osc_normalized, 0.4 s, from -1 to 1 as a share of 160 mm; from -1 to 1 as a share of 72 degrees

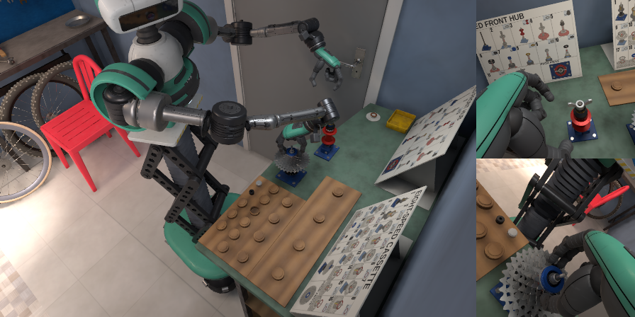R 446 -7 144, -1 0 -100, -100 7 1, 44, tips 13 17 124, 24 75 125, 6 76 125, -10 41 60, -22 40 54. L 525 213 271, -8 -42 -90, -98 19 -1, 40, tips 15 -9 117, 15 -85 118, 6 -43 75, -9 -40 66, -21 -39 60. Base. Camera 567 -792 995, -26 62 -74, 95 28 -10

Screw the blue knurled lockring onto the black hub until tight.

[-0.002, 0.001, -0.001, 0.000, 0.003, -0.037, 0.28, 0.014, 0.039, 0.000, 0.000, -0.025, 0.000, 0.000, -0.003, 0.001, 0.000, -0.006, 0.033, 0.001, -0.006, 0.026, 0.000, 0.000, 0.000, 0.000, 0.000, 0.000, 0.16, 0.000, 0.000, 0.000, 0.000, 0.000, 0.000, 0.000, 0.000, 0.000, 0.000, 0.000, 0.000, 0.000, 0.000, 0.000, 0.000, 0.000, 0.000]
